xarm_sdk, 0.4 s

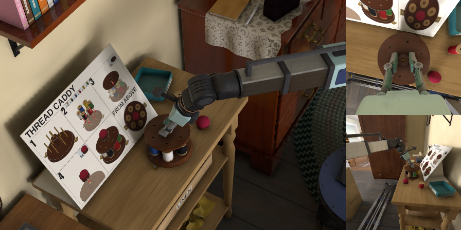R 563 -575 867, 13 -50 -85, -97 -24 0, 28. Camera 1448 109 2207, -53 -39 -75, -53 85 -7
arm.set_servo_cartesian([563.2, -575.0, 867.4, -179.9, -31.2, -76.0])
arm.set_gripper_position(249)

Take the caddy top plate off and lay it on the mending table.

arm.set_servo_cartesian([563.1, -574.8, 896.7, -179.9, -31.2, -75.9])
arm.set_gripper_position(0)
